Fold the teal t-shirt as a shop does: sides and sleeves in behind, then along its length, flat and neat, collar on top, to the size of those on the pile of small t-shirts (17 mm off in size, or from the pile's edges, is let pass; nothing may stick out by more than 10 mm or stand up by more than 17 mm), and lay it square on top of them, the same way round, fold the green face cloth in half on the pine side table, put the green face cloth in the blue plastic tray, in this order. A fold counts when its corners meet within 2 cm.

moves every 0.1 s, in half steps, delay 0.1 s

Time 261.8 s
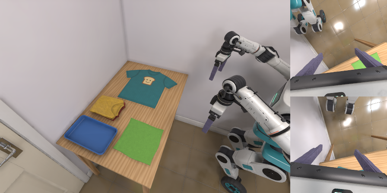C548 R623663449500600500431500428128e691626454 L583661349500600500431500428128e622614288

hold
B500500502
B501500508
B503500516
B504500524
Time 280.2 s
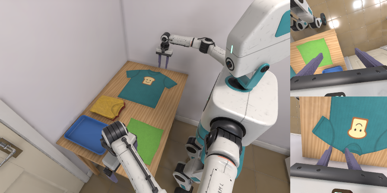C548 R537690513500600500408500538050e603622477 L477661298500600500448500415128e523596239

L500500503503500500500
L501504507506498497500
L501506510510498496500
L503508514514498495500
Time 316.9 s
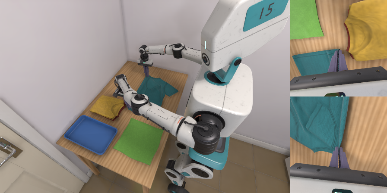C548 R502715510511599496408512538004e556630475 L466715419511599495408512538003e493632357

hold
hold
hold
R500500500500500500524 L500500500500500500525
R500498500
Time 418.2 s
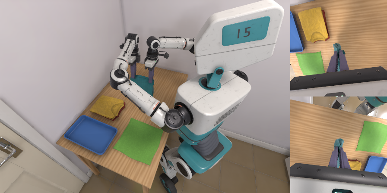C548 R507662433497600492463492408008e580613461 L477662445496600492537508593008e467610379

R496474501509486497500 L493474487507488499500
R500478506507480499500 L495476489507482499500
R501478510507480499500 L495478489506480497500
R498478513507480499500e499480487 L495480489506480497500e491488476
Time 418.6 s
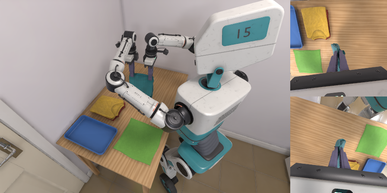C548 R507657434499600497474497404008e577609456 L476657443499600498527502596008e464609373

R498482513507478499500 L495482489507478499500e491488473
R501484516508478500500 L495484491507478499500e492492477
R501488516507480499500e503482492 L496488493506480497500
R501492516507480499500e504476490 L496490493506480500500
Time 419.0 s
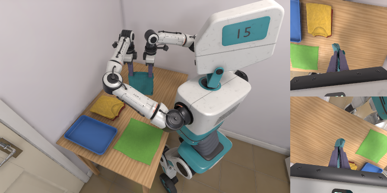C548 R507653437500600503489503401008e577606454 L474653440500600503511497599008e462607368

R500494517508478500500e507484496 L497494491506478500500
R501494518508478500500 L500496492508478500500
R501496521508478500500 L503496492508478500500
R501496518508476500500 L503496492507476502500
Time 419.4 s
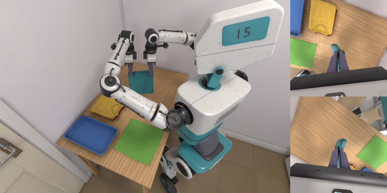C548 R507652441499600509505509401007e578602453 L474652439499600509495491599008e460606363

R501498518507476502500 L506498492507476502500
R501498518507476502500 L506498492507478502500
R501498518508478500500 L504498493508478500500
R500498514508480500500 L503498494507480499500
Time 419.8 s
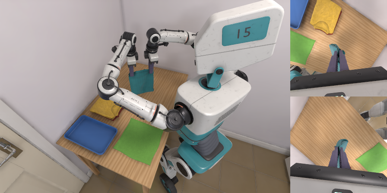C548 R507651445496599514523515404007e579602455 L475651437496599514478485596008e459606359

R498498507504488502500 L502498496503488500500
hold
R503500500500498500500
hold
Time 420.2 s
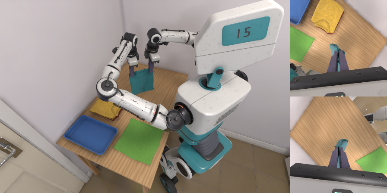C548 R507651446495598517529517406007e580602455 L476651436495599516470483594008e458606356

R500500500
hold
hold
hold
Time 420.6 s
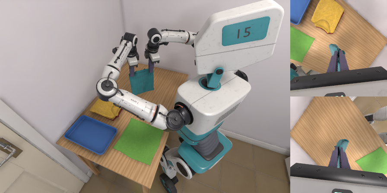C548 R507651446495598517530517406007e581602456 L476651436495599516471483594008e458606357

hold
hold
hold
hold
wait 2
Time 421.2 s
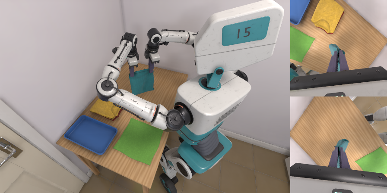C548 R507651446495598517530517406007e581602456 L476651436495599516471483594008e458606357

hold
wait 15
B500500504
B500500515
L500500500 B500500529
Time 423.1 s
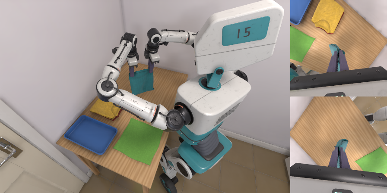C548 R507651446494598516530517406007e580602456 L475651436495599516470483594008e458606356

R497500497 L499500499 B500500543
L499500499500498500500 B500500555
L500500497 B500500564
L500498497 B500500569
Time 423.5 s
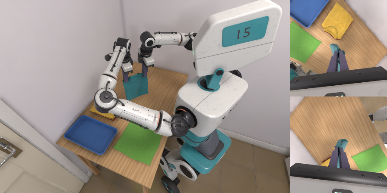C548 R494651433492598515544517412007e568602454 L465651419492599515456483588008e459606341

R500500497 B500500571
B500500571
L500500500 B500500567
B500500561
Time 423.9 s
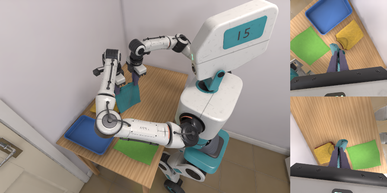C548 R480651412489598514562517423007e548602448 L455651392489599513438483577008e466606314

B500500551
R500500503 B500500539
B500500525
L500500503 B500500511
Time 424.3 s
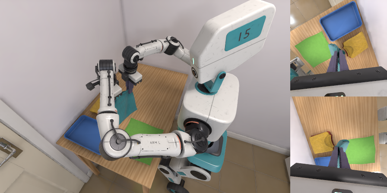C548 R474651397487598512572518433007e534602442 L452651373487599512428483567008e475606296

R503500503
L500500503
hold
hold
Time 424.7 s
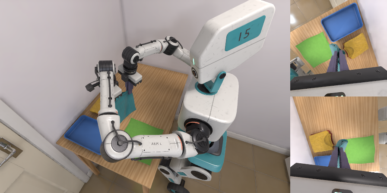C548 R474651396487598512573518434007e533602441 L452651372487599511427483567008e476606294

hold
hold
hold
hold
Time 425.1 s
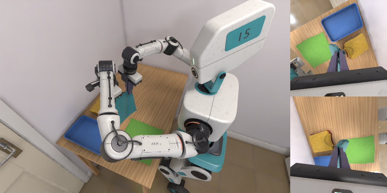C548 R474651396487598512573517434007e533602441 L452651372487599511427483566008e476606294

hold
hold
hold
hold
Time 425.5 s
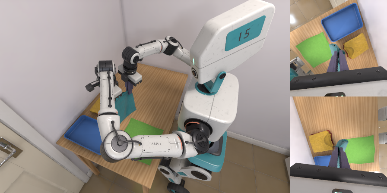C548 R474651396487598512573517434007e533602441 L452651372487599511427483566008e476606294

hold
hold
hold
hold
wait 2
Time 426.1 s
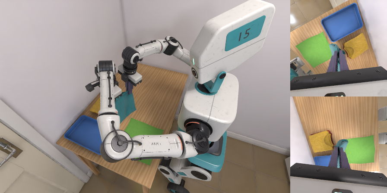C548 R474651396487598512573517434007e533602441 L452651372487599511427483566008e476606294

hold
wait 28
R488500511506494506500 L491500508506496506500
R477502522508490512500 L481502518508490512500
R468504530510490513500 L477504525510488513500
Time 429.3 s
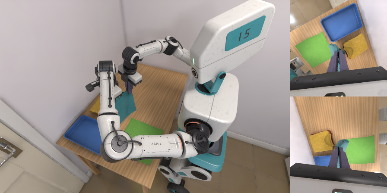C548 R473651397485598513573520435007e533602441 L451651373486598513427481565008e476606294

R461504537510488513500 L472504529510488513500
R457504541510488513500 L468504530510490513500
R455504543511488514500 L465506533511490514500
R454504544511488514500 L465506536511488514500
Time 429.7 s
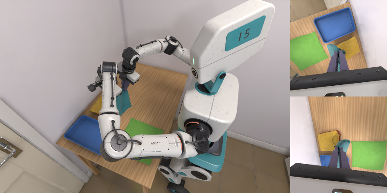C548 R465652404475595518576531443007e534603445 L445652379475595518424469557008e475607296

R452504543511488514500e507502516 L467504535511488514500
R452504543508490514500e507502516 L465504533511490514500e497498514
R454504539508490514500 L465506530510490513500e498498513
R457506536510490516500 L465506530510490516500
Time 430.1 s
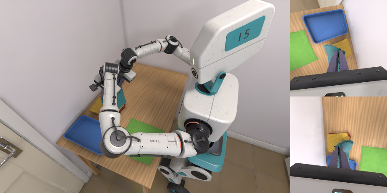C548 R456653413465591522577542451007e535604448 L438653386465591522423458549007e475607299

R458508534510492516500 L465506530510492516500
R458506534508492517500 L467506529508492517500
R455506534508492517500 L465506527508492517500
R455508534508492517500 L465508530508494517500
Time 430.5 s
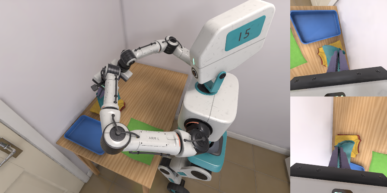C548 R446654421454585525574553459007e535606452 L431654392453585525425447541007e474608303

R458508532508492517500 L464508529508494517500
R460508530509494519500 L465508527509492519500
R460508527509494519500e504508513 L468506525509492519500
R461508523508492517500 L468508522510494516500
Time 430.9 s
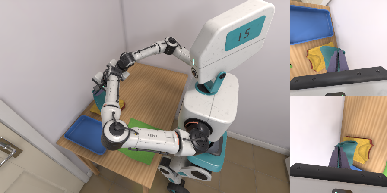C548 R437656428442577527569564467007e536610456 L423656399442577527431436534007e473610307

R463504522508492517500 L468508519510494516500e498504516
R467508520507494513500 L469508516507494516500e498506516
R469508516505498511500 L470506515504496513500e497510514
R469508516505498511500 L471508513504498510500
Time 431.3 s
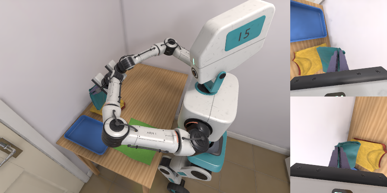C548 R428658434431566528562575475007e536613458 L415658404430566528439425525007e472612310

R470508515505498511500 L473510512504500510500
R473508515503498511500 L473508512505500511500
R473508512503498511500 L474508514505498511500
R474508514505500511500 L476506512504498510500
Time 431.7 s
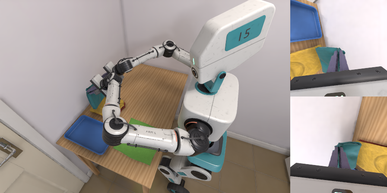C548 R421660437425560529556580478007e535616457 L409660407425560530445420522007e471615313

R477508511505500511500 L480506511504498510500
R480504508504498510500 L481506507505498511500
R487502507504498510500 L486504505504498510500
R493502504 L491502503503500506500
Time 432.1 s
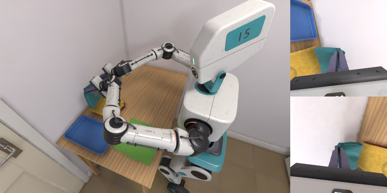C548 R416661440421553531549585481007e534619457 L404661409421553530451415519007e470618315

hold
L500498500
hold
R500498500
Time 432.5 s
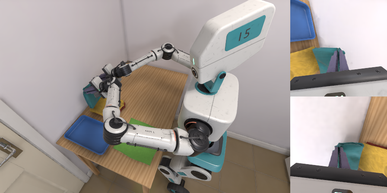C548 R415662440419550531547586482007e534620457 L403662410419550531453414518007e470619315

hold
hold
R500498500
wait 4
R490504504500500503500 L491504503500500503500
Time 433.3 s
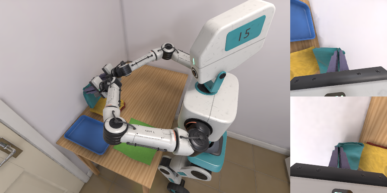C548 R415661440419550531547586482007e534620457 L403662410419550531453414518007e470619315

R481508507501500504500 L481508507
R474512511 L473512509501498504500
R471512511503500503500 L473512509
R476514509501498504500 L477516508
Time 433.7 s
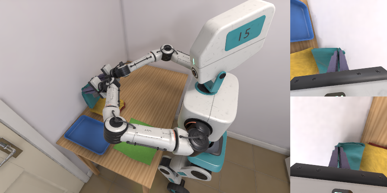C548 R412663441418549531546587483007e532622456 L400663411419549531454413518007e470620318

R483516505501498504500 L483516505503500503500
R491518505e496506493 L490518504e498506507
R494518503 L496520501
R497518503 L499518501
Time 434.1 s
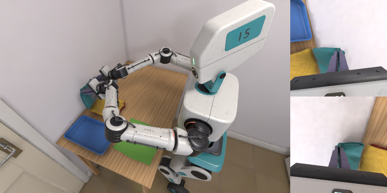C548 R407666443417547531544588484007e531625453 L396666413418547531456412516007e470623320

R500520500 L500520500
R507514496 L506514497
R516512493501500501500 L516510493500500503500
R528510492 L527508488
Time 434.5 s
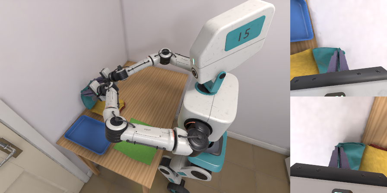C548 R407670443417547531544588484007e530627454 L396671413417547531456412516007e470625320

R537510490 L536510488
R537506487500500503500 L537508487
R536508488 L536510485501498501500
R533512488501500501500 L533512488
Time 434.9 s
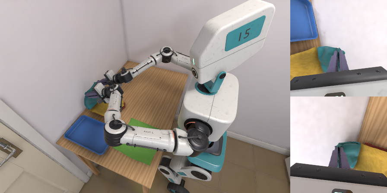C548 R414672440416546531543589484007e533626459 L403673410417546531457411516007e469625316

R531514489 L531514489500500503500
R530516491501500501500 L529516489e500498492
R529518489e505500509 L529518489501500501500e500500494
R527518491500502503500 L527516491501500501500
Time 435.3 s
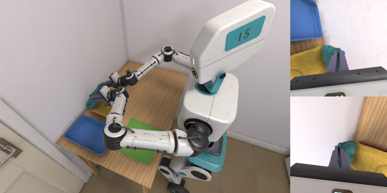C548 R421675438416544531542590485007e536627462 L410676407416544531459410516007e469626314

R524516491 L526518489500498503500
R523516492501500501500 L521514491
R519512493 L517510495501500501500
R510506496501500501500 L510506496
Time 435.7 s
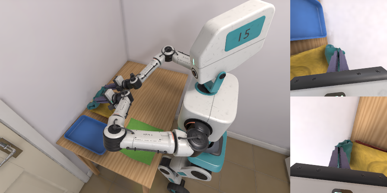C548 R427679436415543532540590485007e537628464 L416679405415543531460410515007e469628313

hold
hold
hold
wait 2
R507506499 L506508497500500503500
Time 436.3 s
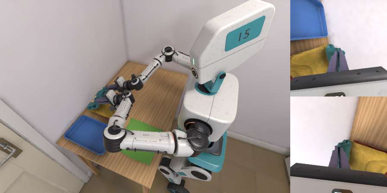C548 R428680435415542532540591485007e537629464 L417680405415542532460409515007e469628312

R514514495500500503500 L514516495
R521522493501500504500 L521522493501500501500
R524524493 L524522491
R526526492501500501500 L526526489500500503500
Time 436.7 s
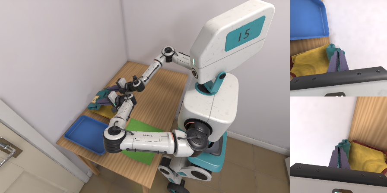C548 R431683434415541532538591485007e537631465 L420683404415541532461409514007e469630312

R524528491501500501500 L524528491
R524528491501500501500 L524528493501500504500
R523528492500500503500e499514501 L523528492
R521528493e497510497 L520528492
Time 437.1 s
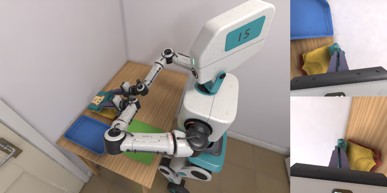C548 R437688432414540532537592486007e538634466 L425689402414539532463408514007e468634312

R519528493501500501500e499516499 L519528493e500512500
R516528493e499520499 L517528492501500501500e501516504
R517528495501500501500e499520499 L516528493e501516504
R516528493e499522496 L514530495
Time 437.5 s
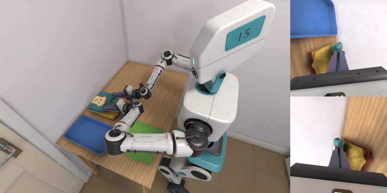C548 R441695431414539532536592487007e538638466 L429695400414538533464408513007e468638313

R513526496501500501500e497520494 L513526496500500503500
R510526496e497518494 L511526497
R509526497e499518496 L509526497
R507522499e499514496 L506522497
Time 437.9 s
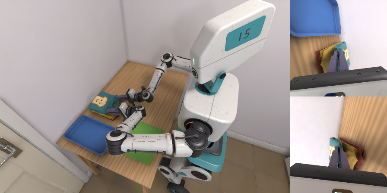C548 R444701430413538532536593487007e538642465 L432701399413537533465407513007e469642314

R506520500e499514496 L506520497
R503512500e500504500
L501504499
hold
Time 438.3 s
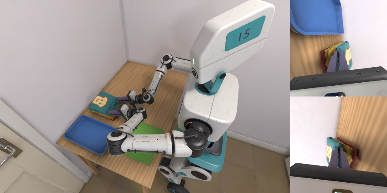C548 R445705430413538532535593487007e537644465 L433705399413537533465407513007e469644315

hold
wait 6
R503502500 L501500499
R507502499 L506500497
R509502497 L509502497
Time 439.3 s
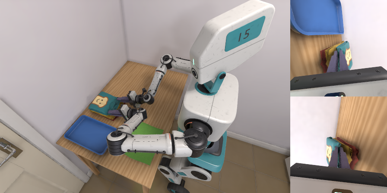C548 R445705429413538532536593487007e537644465 L434705399413537533465407513007e469644315

R509502497 L509502497
hold
L501500499
hold
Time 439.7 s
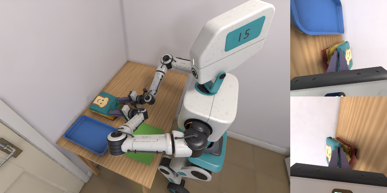C548 R447705429413538532535593487007e538645465 L435705398413537533465407513007e469645315

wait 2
R499496499500500500507 L499496501500500500507
R497494500500500500511 L497494500500500500511
R499492501 L497492500
R497492503500500500520 L499492501500498500520
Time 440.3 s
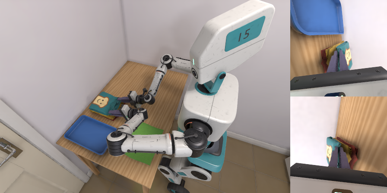C548 R446705429413538532536593487007e538644465 L435704398413537533465407513007e469644315

R496490501 L497492503
R497494500500500500509 L497492503500500500512
R496492501 L496492501
R496496501 L496494501
